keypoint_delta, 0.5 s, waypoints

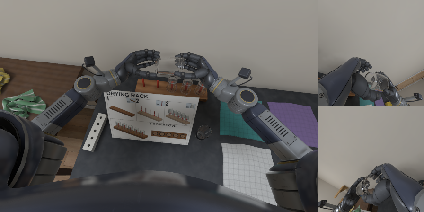R 69 390 345, -100 0 10, 10 0 100, 54, tips 16 12 125, 21 80 126, 3 83 125, -13 76 122, -28 82 109. L -16 388 349, 99 0 -10, -10 0 -99, 78, tips 15 0 125, 21 -93 126, 4 -93 125, -12 -94 122, -27 -92 108. Base. Head 6 64. Camera 800, 0 90 43, 100 0 0

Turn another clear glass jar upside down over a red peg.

R500498500501503514498503485t502521497i499488499m501493499r500498500l500500500 L524500497500500496500499505t500500500i500500500m500501500r500499500l499496498 B500500500 E500500
